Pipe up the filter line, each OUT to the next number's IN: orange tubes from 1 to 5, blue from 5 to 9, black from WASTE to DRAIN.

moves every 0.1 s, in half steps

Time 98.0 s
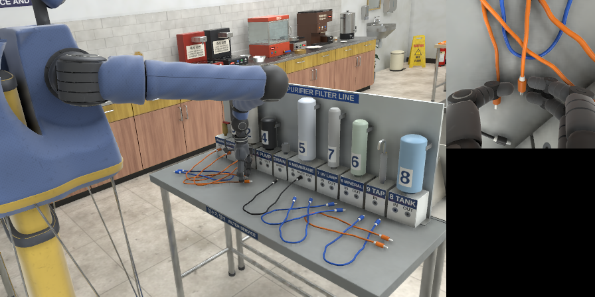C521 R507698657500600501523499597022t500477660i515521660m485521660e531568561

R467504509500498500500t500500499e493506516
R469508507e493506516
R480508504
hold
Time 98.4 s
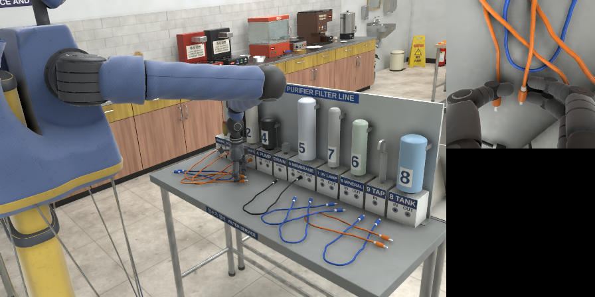C521 R502699658500600501522499597021t500477658i515521660m485521660e529568564

hold
Rt500500501
hold
hold
hold
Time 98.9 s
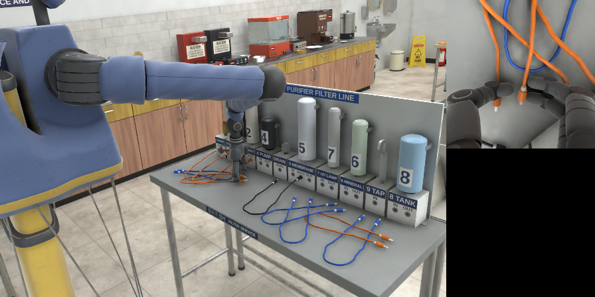C521 R502699659500600501522500597021t500477658i515521660m485521660e529568564

R494500501
R494498501
R491498504502506498500t500499501
R487500507502512498500
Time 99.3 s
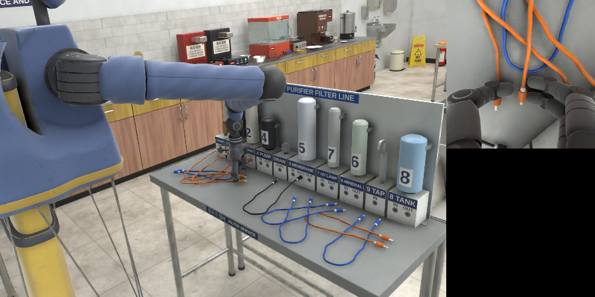C521 R501698659500600501525499597021t500477659i515521660m485521660e529568564

R489500506i500500501
Ri500501501
R494504501
R496506501
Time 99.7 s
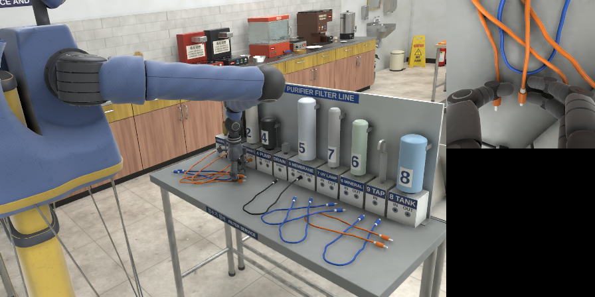C521 R501698660500600501528499596021t500477659i515521660m485521660e529569564

R496506501
hold
Ri500501500
hold
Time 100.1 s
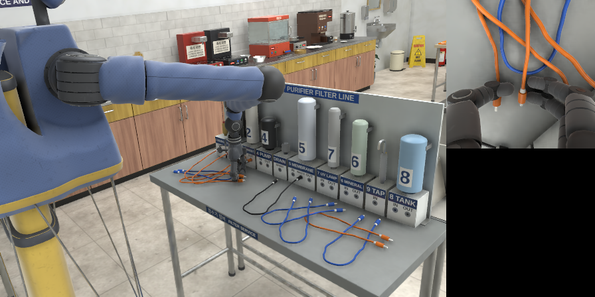C521 R501699660500600501528499596021t500477658i515521660m485521660e529569565

Rt500500501
hold
hold
hold
Ri500501500
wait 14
Rt500499501i500500499
Rt500499501
Rt500499502
hold
Ri500501501
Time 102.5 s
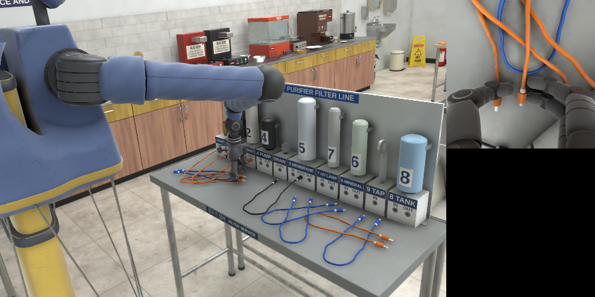C521 R501698660500600501528499596021t500477659i515521659m485521660e529569565

hold
hold
Ri500501501
Rt500499501
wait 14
Rt500499500
hold
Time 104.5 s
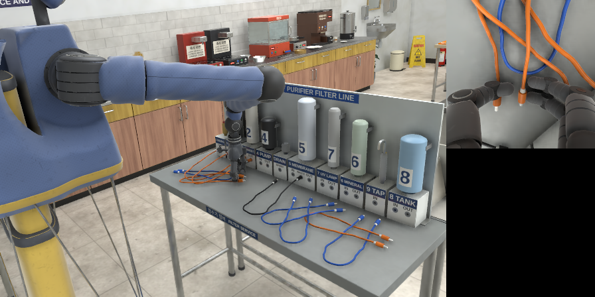C521 R501698660500600501527499596022t500477659i515521660m485521660e529569565

hold
hold
hold
Rt500500501
hold
Ri500500499
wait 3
Ri500501501
Rt500500502
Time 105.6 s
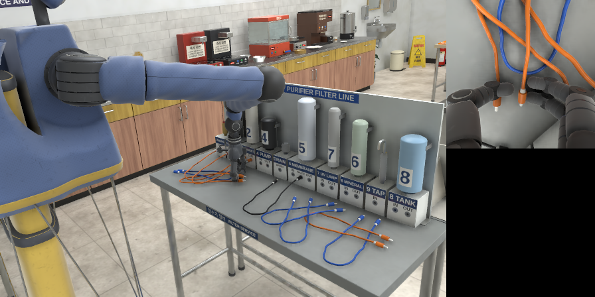C521 R501699660500600501528499596021t500477658i515521659m485521660e529569565

hold
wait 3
Rt500499501
hold
hold
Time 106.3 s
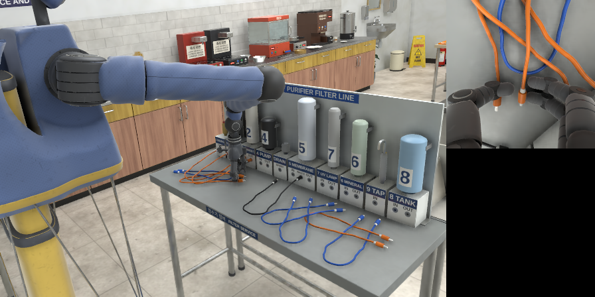C521 R501698660500600501527499596021t500477659i515521660m485521660e529569565

hold
hold
hold
hold
Ri500501501
Rt500499500
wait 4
Rt500500501
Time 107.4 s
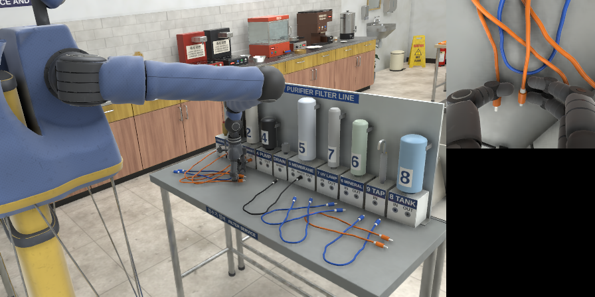C521 R501699660500600501528499596022t500477658i515521660m485521660e529569565

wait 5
Ri500500499
hold
hold
Ri500501500
hold
Ri500501501
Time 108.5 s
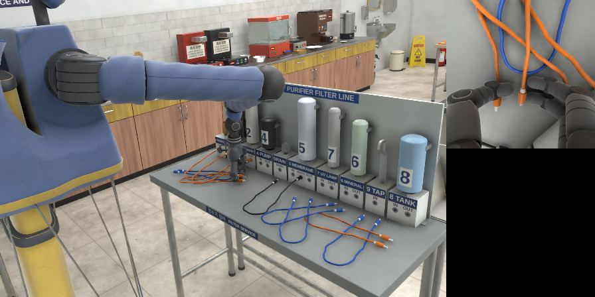C521 R501699660500600501528499596022t500477658i515521660m485521660e529569565

hold
Rt500500502
hold
hold
hold
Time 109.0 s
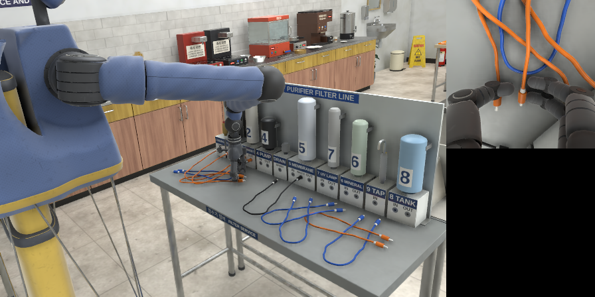C521 R501698659500600501528499596021t500478659i515521660m485521660e529569565

hold
hold
Rt500499501
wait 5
Rt500499500
hold
hold
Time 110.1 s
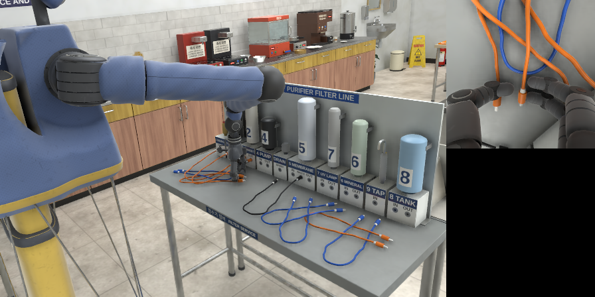C521 R501699660500600501528499596022t500477658i515521660m485521660e529569565

hold
hold
Rt500500501
hold
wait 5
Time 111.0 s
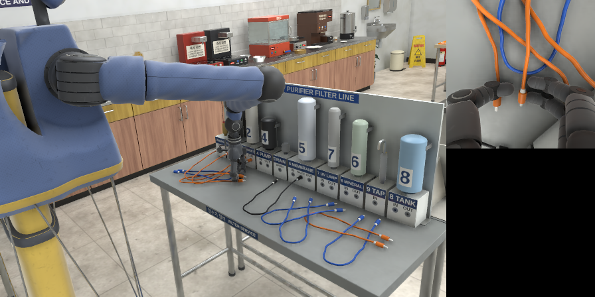C521 R501699660500600501528499596022t500477658i515521660m485521660e529569565

R494502501t500505501i500495500m500495500
hold
R494502501502498500500t500505500i500495500
Rt500504500i500495500m500495500
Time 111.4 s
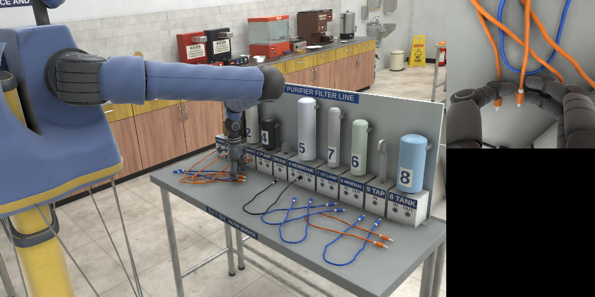C521 R501698659500600501527499596015t500480659i515517660m485518660e529569565

Rt500504500i500495500m500495500
Rt500504500i500495500m500495500
Rt500500499i500495500m500501500
Rt500499499i500495500m500501500
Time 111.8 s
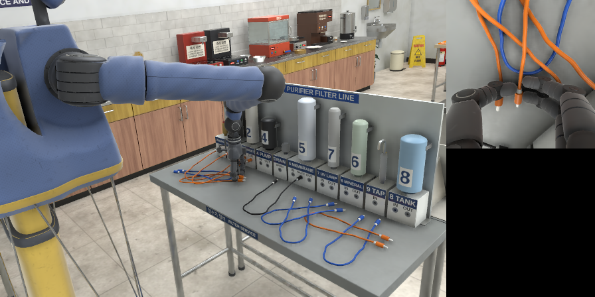C521 R501698660500600501527499596007t500482659i515511660m485514660e529569565

Ri500495500
Ri500495500
Ri500495500
Rt500502500i500499499m500498499
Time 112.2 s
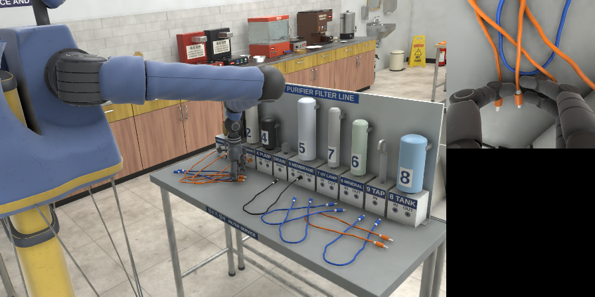C521 R501699660500600501527499596007t500481658i515506660m485515660e529569565

Rt500506498i500497498m500495498
Rt500509496i500495496m500493496
Rt500510496i500494496m500493497
hold
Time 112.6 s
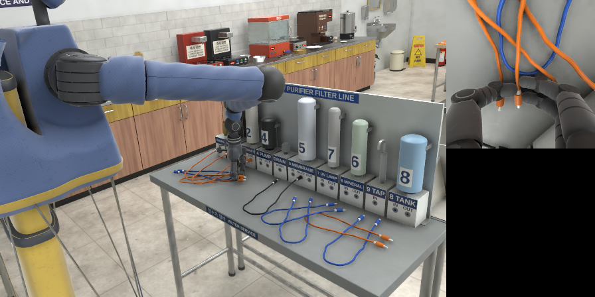C521 R501699660500600501527499596003t500484657i515506659m485512659e529569564

R496498501500502500500i500494497
R496494501m500493497
R496486501499502494500
R498476500497500488500
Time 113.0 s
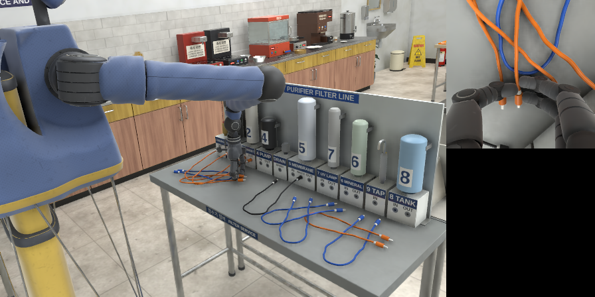C521 R500697660502600501528499596002t500485657i515505659m485512660e529569565

R497458503495500478500t500507497m500494497e490452541
R497444503492500471500t500504499i500496499m500496499e479414572
R497436503489500468500t500505498i500495498m500495498e465388593
R498438500489500470500t500506497m500494497e455388596
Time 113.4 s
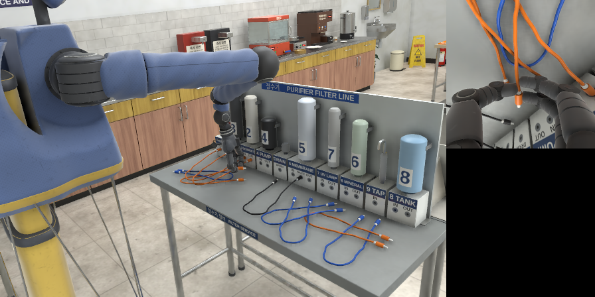C521 R501689660518598497527498596003t500484658i515506660m485513660e524551579

R498452500491500475500t500508496i500493496m500493496e457414575
R500466498494500483500t500509496m500492496e468446550
Rt500507497i500494497m500494497
hold
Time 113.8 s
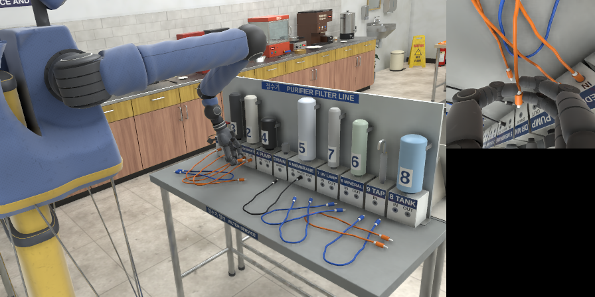C521 R502679660534594493527498596002t500485658i515506660m485512660e518538589

Rt500504499i500496499m500496499
R497496503i500496498
Rm500496498
hold
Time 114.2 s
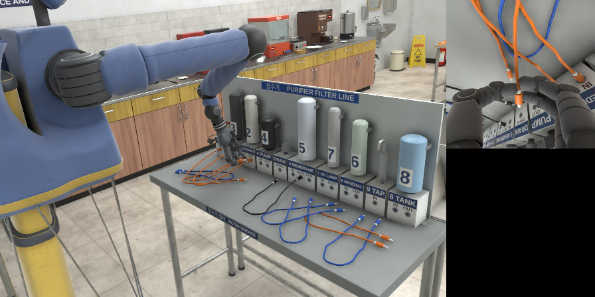C521 R502680660534594492527498596003t500484659i515506661m485513661e518538590

hold
R496498501
hold
hold
R492496510500492500500
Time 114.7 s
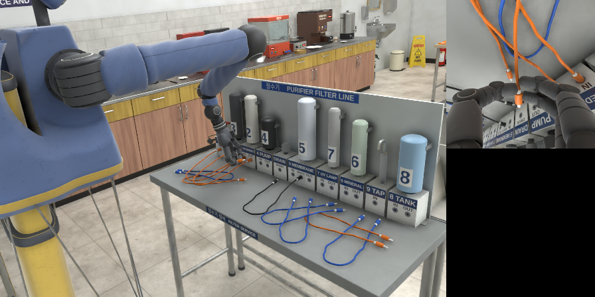C521 R501680660534594492526498596003t500484659i515506661m485513661e518538590

R484496522502482500500
R476498540504470501500
R467498556507456503500e497496505
R457496575511438504500i500495497m500495497e498490502
